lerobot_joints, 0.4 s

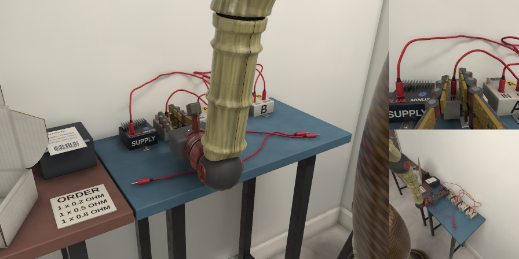R joints -16 60 78 36 -147 84 -7, 679 25 823, 95 -30 -2, -30 -95 7, 18. Torso joints 388. Camera 29 509 1179, 67 -59 -44, -66 -75 -1
{"j1.pos": -15.6, "j2.pos": 60.0, "j3.pos": 78.4, "j4.pos": 35.8, "j5.pos": -146.8, "j6.pos": 84.4, "j7.pos": -6.8, "grip.pos": 13, "t1.pos": 388.4}

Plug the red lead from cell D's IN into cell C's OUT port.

{"j1.pos": -19.1, "j2.pos": 50.0, "j3.pos": 84.3, "j4.pos": 42.1, "j5.pos": -142.5, "j6.pos": 84.2, "j7.pos": 3.0, "grip.pos": 13, "t1.pos": 388.5}
